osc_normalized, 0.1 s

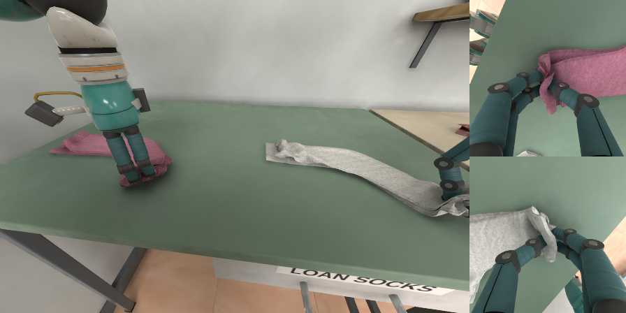R 398 -302 174, 1 0 -100, -87 -50 -1, 5, tips 0 -8 146, 12 12 147, -12 16 147. L 387 211 176, 0 0 -100, 81 59 0, 3, tips 0 7 146, 12 -15 146, -12 -11 147. Base. Head 9 36. Camera 195 13 359, 80 12 -58, 15 -99 0

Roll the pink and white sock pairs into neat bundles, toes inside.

[0.065, 0.036, 0.049, -0.041, 0.087, 0.008, 1.00, 0.000, 0.006, 0.001, 0.000, 0.000, 0.000, 0.000, -0.006, 0.001, 0.055, 0.041, 0.042, -0.060, 0.095, 0.008, 1.00, 0.000, -0.009, -0.002, 0.000, 0.000, 0.000, 0.000, 0.013, 0.003, 0.000, 0.000, 0.000, 0.000, 0.000]
